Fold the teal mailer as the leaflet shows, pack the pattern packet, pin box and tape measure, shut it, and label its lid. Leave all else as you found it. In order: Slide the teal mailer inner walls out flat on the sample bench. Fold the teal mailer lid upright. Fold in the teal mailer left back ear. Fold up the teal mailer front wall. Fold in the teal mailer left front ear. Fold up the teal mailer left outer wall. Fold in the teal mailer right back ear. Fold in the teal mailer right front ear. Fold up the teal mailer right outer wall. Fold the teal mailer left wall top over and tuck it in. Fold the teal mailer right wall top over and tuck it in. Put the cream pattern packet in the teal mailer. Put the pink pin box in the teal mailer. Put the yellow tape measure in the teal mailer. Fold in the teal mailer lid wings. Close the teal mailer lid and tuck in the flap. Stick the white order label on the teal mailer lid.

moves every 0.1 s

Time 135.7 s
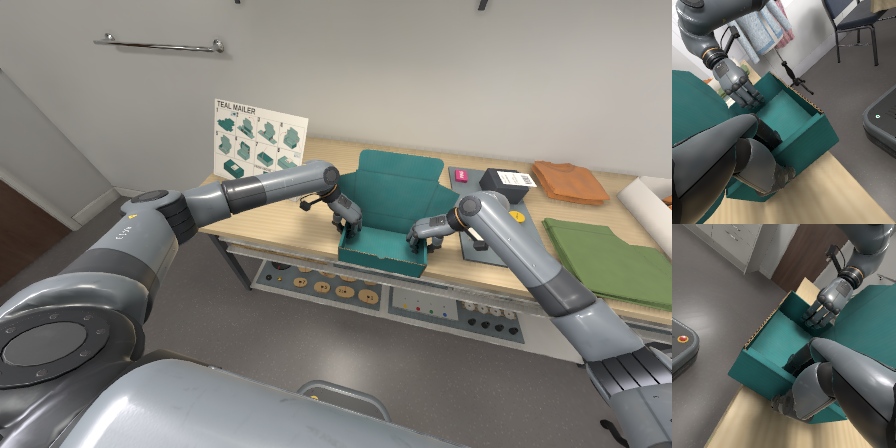C549 R566643346504600499405504531011t517530624i524558624m506558624r486558621e606594256 L509642363497600501405497531003t517463622i524443624m506443624r487444620e424574315

Ri500496500m500495500r500495500
Ri500496500m500495500r500501500
Ri500496500m500501500r500501500
R501500500t501510498i500497499m500498499r500498499
Rt503526490i499489494m500494496
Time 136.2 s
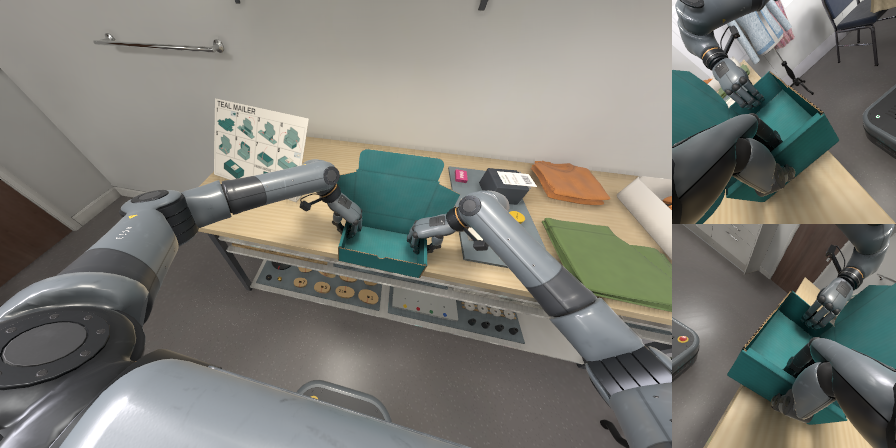C549 R566643346504600499405504531007t517531624i524554625m506556625r487557621e606594256 L509642363497600501405497531003t517463622i524443624m506443624r487444620e424574315

Rt505539481i498481489m500488494r500495498
Rt506540479i498479488m500487493r500494498
Ri498478489
hold
Rr501493497
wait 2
Rt503521492i499489495m500493497r500497499
Rt500501500i500500501m500500501r500500501
Rt500499500i500501500m500501500r500501500
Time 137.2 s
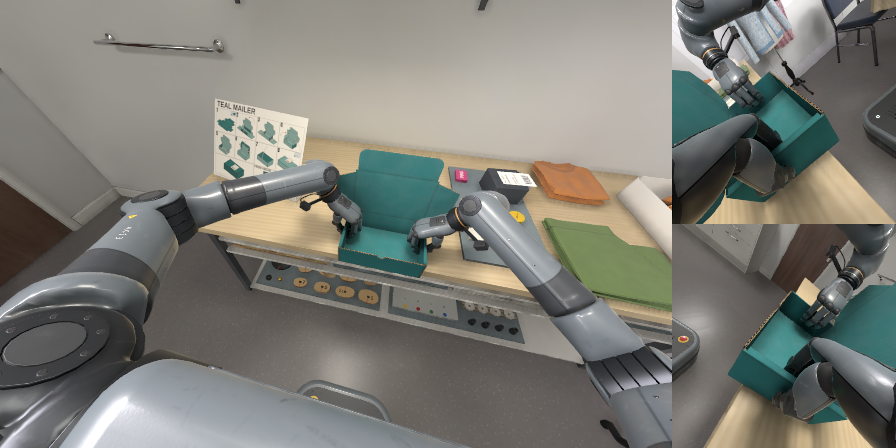C549 R566643346503600499405504531005t516533623i524554624m506555625r487557621e606594256 L509642363497600501405497531003t517463622i524443624m506443624r487444620e424574315

Rt500499500i500501500m500502500r500502500
Rt500499499i500502499m500502499r500503499
Rt500499499i500503499m500503499r500503500
Rt500493500i501511500m500509500r499509500
Rt501489500i501514500m500512500r499510500
